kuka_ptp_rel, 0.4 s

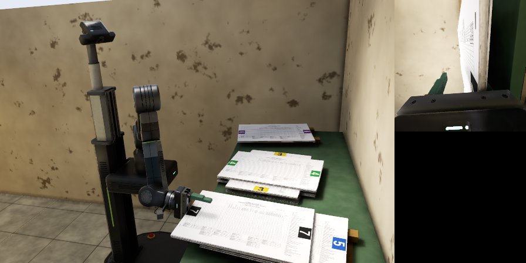R joints 60 59 99 -59 -72 -71, 493 -458 922, 99 -9 -10, -10 1 -99, 63. Torso joints 433. Base. Camera 777 -1440 1562, -28 90 -33, 96 28 -6

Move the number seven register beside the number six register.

PTP_REL {A1 -0.03, A2 -0.04, A3 0.02, A4 -0.04, A5 0.19, A6 0.18}
GRIP(0.2)
